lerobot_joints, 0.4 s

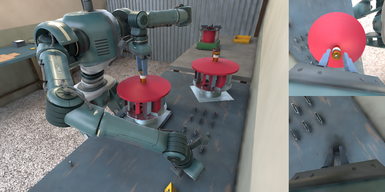R joints 74 37 -100 62 -70 50 -55, 586 -209 17, 15 40 -91, 94 -35 0, 16. L joints 98 15 -82 122 -79 94 -15, 281 0 260, 1 0 -100, -84 54 -1, 40. Torso joints 404. Base. Camera 663 -596 561, -46 72 -52, 86 51 -6
{"right_j1.pos": 74.2, "right_j2.pos": 36.6, "right_j3.pos": -100.4, "right_j4.pos": 61.8, "right_j5.pos": -70.2, "right_j6.pos": 49.6, "right_j7.pos": -54.6, "right_grip.pos": 15, "left_j1.pos": 97.6, "left_j2.pos": 15.0, "left_j3.pos": -82.4, "left_j4.pos": 121.8, "left_j5.pos": -79.1, "left_j6.pos": 94.5, "left_j7.pos": -14.8, "left_grip.pos": 36, "t1.pos": 404.4, "forward.pos": 0.0, "left.pos": 0.0, "turn_left.pos": 0.0}

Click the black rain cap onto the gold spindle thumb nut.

{"right_j1.pos": 74.0, "right_j2.pos": 36.5, "right_j3.pos": -100.4, "right_j4.pos": 61.6, "right_j5.pos": -70.1, "right_j6.pos": 49.4, "right_j7.pos": -54.8, "right_grip.pos": 0, "left_j1.pos": 101.2, "left_j2.pos": 15.3, "left_j3.pos": -85.9, "left_j4.pos": 121.3, "left_j5.pos": -77.1, "left_j6.pos": 90.4, "left_j7.pos": 36.5, "left_grip.pos": 36, "t1.pos": 406.2, "forward.pos": -0.2, "left.pos": 0.1, "turn_left.pos": 0.0}
